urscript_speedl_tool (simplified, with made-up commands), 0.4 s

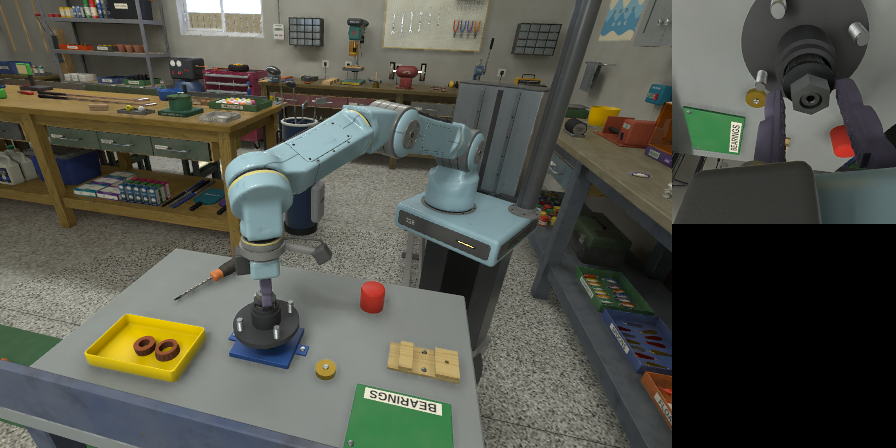R -102 380 464, 0 100 0, -26 0 97, 37. Camera 505, 1 46 89, 100 -3 0

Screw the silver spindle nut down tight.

speedl(in_tool([-0.031, 0.010, 0.002, -0.02, 0.00, -1.90]), a=5)
rq_move(124)
